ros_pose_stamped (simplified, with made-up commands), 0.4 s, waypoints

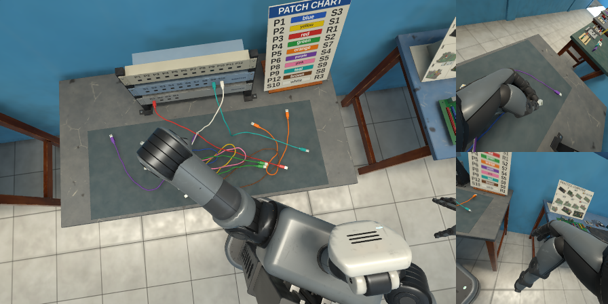R 310 -419 224, -7 29 -95, 98 18 -2, 96, tips 17 -13 122, 29 106 123, 6 107 125, -18 107 121. L 177 663 146, 40 75 -53, 87 -12 48, 0, tips 18 -39 123, 24 -53 123, 6 -60 126, -14 -43 56. Base. Camera 62 264 1196, 20 8 -98, 37 -93 0
right_pose: {position: {x: 0.3097, y: -0.4192, z: 0.2237}, orientation: {x: -0.634, y: -0.758, z: -0.091, w: 0.123}}
right_gripper: {position: 0.0960}
right_thumb: {thumb_x: 0.0169, thumb_y: -0.0128, thumb_z: 0.1219}
right_index: {index_x: 0.0291, index_y: 0.1061, index_z: 0.1235}
right_middle: {middle_x: 0.0056, middle_y: 0.1071, middle_z: 0.1246}
right_ring: {ring_x: -0.0180, ring_y: 0.1069, ring_z: 0.1210}
left_pose: {position: {x: 0.1768, y: 0.6629, z: 0.1463}, orientation: {x: -0.583, y: -0.653, z: -0.469, w: 0.115}}
left_gripper: {position: 0.0005}
left_thumb: {thumb_x: 0.0178, thumb_y: -0.0393, thumb_z: 0.1231}
left_index: {index_x: 0.0240, index_y: -0.0527, index_z: 0.1232}
left_middle: {middle_x: 0.0056, middle_y: -0.0599, middle_z: 0.1263}
left_ring: {ring_x: -0.0136, ring_y: -0.0428, ring_z: 0.0563}
base: {forward: 0.0000, left: 0.0000, turn_left: 0.000}

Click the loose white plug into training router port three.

right_pose: {position: {x: 0.3100, y: -0.4191, z: 0.2238}, orientation: {x: -0.634, y: -0.758, z: -0.091, w: 0.123}}
right_thumb: {thumb_x: 0.0168, thumb_y: -0.0127, thumb_z: 0.1219}
right_index: {index_x: 0.0291, index_y: 0.1059, index_z: 0.1235}
right_middle: {middle_x: 0.0056, middle_y: 0.1070, middle_z: 0.1246}
right_ring: {ring_x: -0.0180, ring_y: 0.1068, ring_z: 0.1211}
left_pose: {position: {x: 0.2345, y: 0.6570, z: 0.1476}, orientation: {x: -0.632, y: -0.542, z: -0.552, w: -0.056}}
left_gripper: {position: 0.0000}
left_thumb: {thumb_x: 0.0187, thumb_y: -0.0548, thumb_z: 0.1173}
left_index: {index_x: 0.0240, index_y: -0.0479, index_z: 0.1214}
left_middle: {middle_x: 0.0056, middle_y: -0.0478, middle_z: 0.1210}
left_ring: {ring_x: -0.0134, ring_y: -0.0425, ring_z: 0.0566}
